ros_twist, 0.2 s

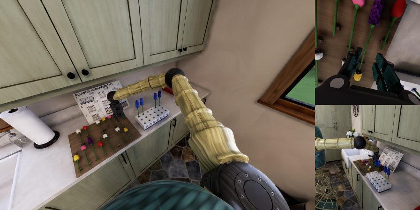R 849 -107 84, -1 0 -100, 13 -99 0, 40. Base. Camera 123 -46 772, 65 -41 -64, -53 -85 0

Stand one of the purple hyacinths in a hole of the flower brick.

twist: {linear: {x: 0.055, y: 0.047, z: -0.016}, angular: {x: -0.05, y: 0.40, z: -0.01}}
gripper: {position: 0.040}
cmd_vel: {linear: {x: 0.000, y: 0.000}, angular: {z: 0.00}}
